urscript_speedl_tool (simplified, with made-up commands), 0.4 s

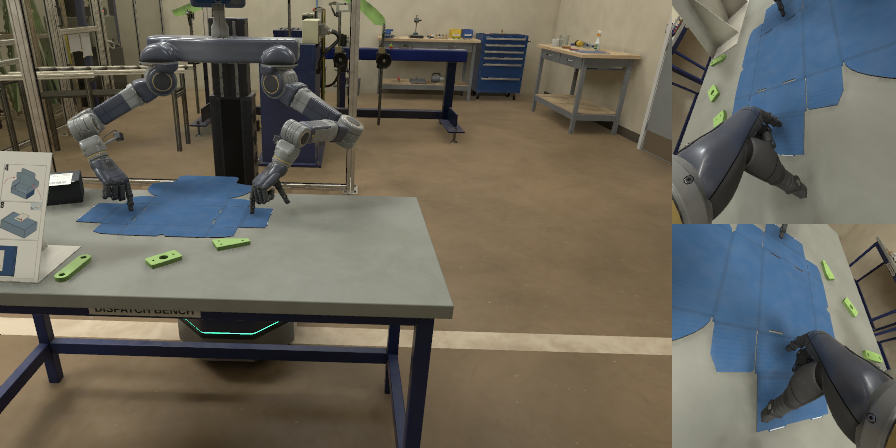R -660 579 1483, -12 99 6, 86 13 -49, 70, tips 15 -12 123, 16 102 125, 6 44 75, -9 41 66, -21 39 59. L -194 579 1475, 12 99 6, 89 -13 43, 70, tips 15 12 123, 15 -103 125, 6 -44 75, -10 -40 66, -21 -39 60. Base. Camera 601, 1 40 92, 100 -2 0

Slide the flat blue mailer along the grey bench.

right: speedl(in_tool([0.053, 0.036, -0.006, 0.00, 0.00, 0.00]), a=5)
right: rq_move(82)
right: set_thumb([0.000, 0.000, 0.000])
right: set_index([0.000, 0.000, 0.000])
right: set_middle([0.000, 0.000, 0.000])
right: set_ring([0.000, 0.000, 0.000])
right: set_little([0.000, 0.000, 0.000])
left: speedl(in_tool([0.001, 0.065, 0.011, 0.00, 0.00, 0.00]), a=5)
left: rq_move(109)
left: set_thumb([0.000, 0.000, 0.000])
left: set_index([0.000, 0.000, 0.000])
left: set_middle([0.000, 0.000, 0.000])
left: set_ring([0.000, 0.000, 0.000])
left: set_little([0.000, 0.000, 0.000])
set_base([0.000, 0.000, 0.000])
